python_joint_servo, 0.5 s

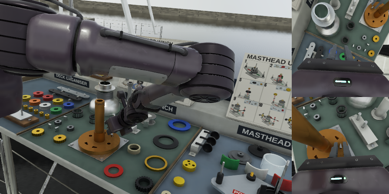R joints 79 56 -115 106 -18 4 -116, 478 -93 44, 25 65 -72, 93 -36 0, 16. L joints 113 51 -123 92 -52 25 -113, 565 215 184, 14 -39 -91, -94 -34 0, 25. Torso joints 801. Base. Camera -148 -561 501, 82 44 -37, 50 -86 8
right.servo_j([1.386, 0.980, -2.007, 1.853, -0.320, 0.066, -2.022])
right.gripper.move(0.016)
left.servo_j([1.970, 0.892, -2.138, 1.612, -0.903, 0.434, -1.979])
left.gripper.move(0.025)
torso.move(0.801)
base.move(0.000, 0.000, 0.000)

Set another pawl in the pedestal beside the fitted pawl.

right.servo_j([1.652, 0.881, -1.958, 1.850, -0.626, 0.257, -1.972])
right.gripper.move(0.019)
left.servo_j([1.970, 0.891, -2.138, 1.610, -0.903, 0.435, -1.980])
